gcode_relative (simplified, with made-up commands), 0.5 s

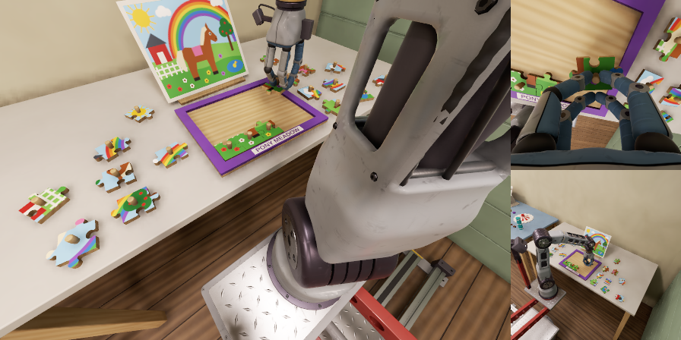R 650 -195 84, 0 -1 -100, 30 -95 1, 7, tips 18 -11 147, 18 12 147, -18 5 146, -18 -7 146. Base. Camera 302 146 328, 49 -36 -79, -59 -81 0

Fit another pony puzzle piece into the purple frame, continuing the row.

G91 G1 X-76.6 Y36.0 Z-14.6 A0.2 B0.2 C-15.6 S0.0
